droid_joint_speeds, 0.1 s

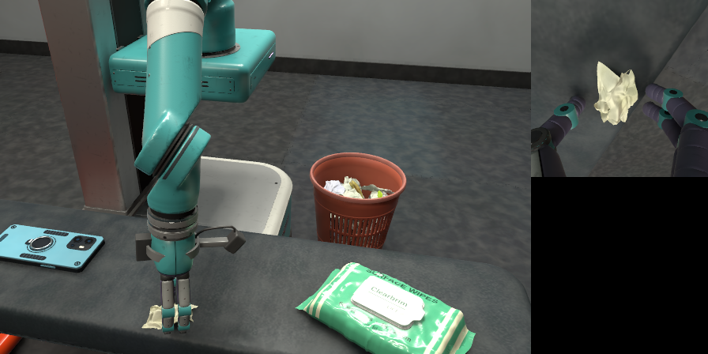R joints 75 78 56 -20 47 -19, 174 -511 409, -6 -10 -99, 46 -89 6, 53, tips 0 -39 123, 10 30 124, -10 28 123. Torso joints 258. Camera 388 -926 876, -18 84 -51, 98 21 0

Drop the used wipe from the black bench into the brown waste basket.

[0.00, 0.00, 0.00, 0.00, 0.00, 0.00, 0.68, 0.000, 0.025, 0.000, 0.000, -0.034, 0.000, 0.000, -0.035, 0.001, 0.000]
